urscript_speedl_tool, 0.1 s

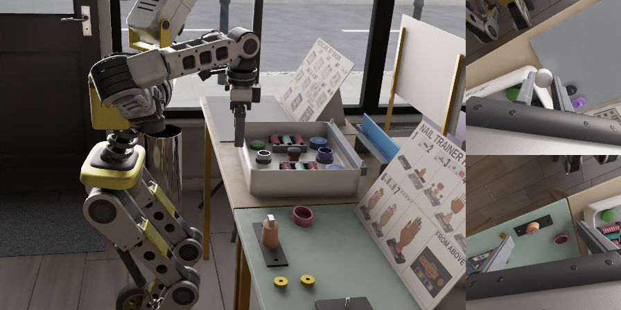R 31 476 1172, 0 100 0, 0 0 100, 110. L 41 620 1735, 0 100 1, 51 0 86, 29. Base. Camera 740, 2 42 91, 100 -4 0

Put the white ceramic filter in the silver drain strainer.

speedl(in_tool([0.000, 0.000, 0.000, 0.00, 0.00, 0.00]), a=5) # right
rq_move(0) # right
speedl(in_tool([-0.188, -0.151, -0.001, 0.00, 0.00, 0.00]), a=5) # left
rq_move(212) # left
set_base([0.000, 0.000, 0.00])
